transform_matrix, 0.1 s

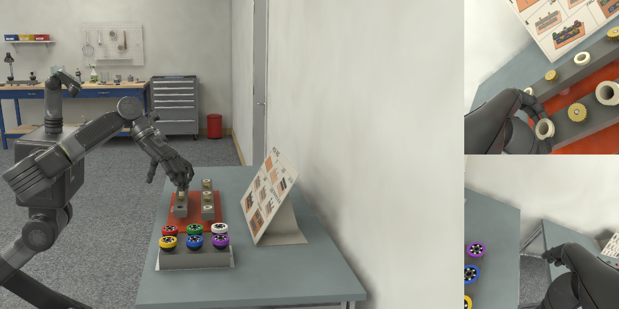R 474 -431 321, 0 0 -100, 88 -47 0, 96, tips 15 -12 123, 21 106 124, 4 106 125, -13 107 122, -28 104 102. L 481 250 94, 0 0 -100, -99 -10 0, 26, tips 14 -26 124, 23 -68 125, 5 -67 125, -10 -43 56, -22 -42 51. Base. Camera 579 -1568 706, 7 96 -26, 100 -7 -1
right matrix: 0.471 0.882 -0.003 0.474 0.882 -0.471 0.004 -0.431 0.002 -0.004 -1.000 0.321; gripper: 0.096; thumb: 0.015 -0.012 0.123; index: 0.021 0.106 0.124; middle: 0.004 0.106 0.125; ring: -0.013 0.107 0.122; little: -0.028 0.104 0.102
left matrix: 0.104 -0.995 0.002 0.481 -0.995 -0.104 -0.001 0.250 0.002 -0.002 -1.000 0.094; gripper: 0.026; thumb: 0.014 -0.026 0.124; index: 0.023 -0.068 0.125; middle: 0.005 -0.067 0.125; ring: -0.010 -0.043 0.056; little: -0.022 -0.042 0.051
base: 0.000 0.000 0.000

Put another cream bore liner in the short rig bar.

right matrix: 0.471 0.882 -0.002 0.474 0.882 -0.471 0.003 -0.431 0.002 -0.004 -1.000 0.321
left matrix: 0.104 -0.995 0.002 0.481 -0.995 -0.104 -0.003 0.250 0.003 -0.002 -1.000 0.089; gripper: 0.012; thumb: 0.014 -0.035 0.122; index: 0.023 -0.063 0.124; middle: 0.005 -0.063 0.123
